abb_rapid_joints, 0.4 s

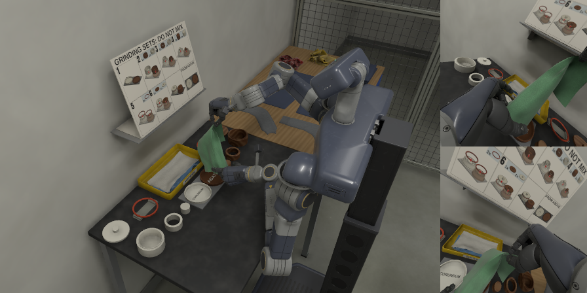R joints 18 101 -75 104 52 -104 90, 507 -39 341, 25 -1 -97, 94 -22 25, 0, tips 14 34 124, 17 49 124, 7 45 62, -10 43 56, -22 42 51. L joints 66 9 -123 121 -50 -77 129, 433 8 175, 69 -56 -46, -62 -78 0, 53, tips 15 0 125, 15 -93 126, 6 -44 74, -10 -40 66, -22 -39 60. Torso joints 604. Base. Camera -92 982 1170, 38 -68 -63, -87 -49 1
T_ROB_R: MoveAbsJ [18.3,101.3,-74.7,103.8,51.9,-104.4,89.6], vmax, fine, tool0;
T_ROB_R: g_MoveTo 0.0;
T_ROB_R: Set_thumb [14.5,34.0,124.3];
T_ROB_R: Set_index [17.0,49.1,124.5];
T_ROB_R: Set_middle [6.7,45.0,62.3];
T_ROB_R: Set_ring [-9.7,43.0,55.9];
T_ROB_R: Set_little [-21.7,41.5,51.0];
T_ROB_L: MoveAbsJ [66.1,9.1,-123.5,120.9,-49.9,-77.0,128.6], vmax, fine, tool0;
T_ROB_L: g_MoveTo 53.1;
T_ROB_L: Set_thumb [15.1,-0.2,124.6];
T_ROB_L: Set_index [15.1,-93.1,125.8];
T_ROB_L: Set_middle [6.2,-43.6,73.8];
T_ROB_L: Set_ring [-9.9,-40.0,65.9];
T_ROB_L: Set_little [-21.5,-39.0,59.6];
Set_torso [603.6];
Set_base [0.0,0.0,0.0];

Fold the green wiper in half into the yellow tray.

T_ROB_R: Set_thumb [15.9,43.9,121.2];
T_ROB_R: Set_index [18.1,42.2,122.1];
T_ROB_R: Set_middle [6.6,44.3,63.0];
T_ROB_R: Set_ring [-10.2,42.6,56.0];
T_ROB_R: Set_little [-21.1,40.7,51.7];
T_ROB_L: MoveAbsJ [66.5,4.1,-118.9,116.4,-50.7,-70.8,126.0], vmax, fine, tool0;
T_ROB_L: g_MoveTo 53.3;
T_ROB_L: Set_thumb [15.2,-0.1,124.6];
T_ROB_L: Set_index [15.2,-93.3,125.9];
T_ROB_L: Set_middle [6.2,-43.0,73.3];
T_ROB_L: Set_ring [-9.9,-40.0,66.0];
T_ROB_L: Set_little [-21.3,-39.0,59.7];
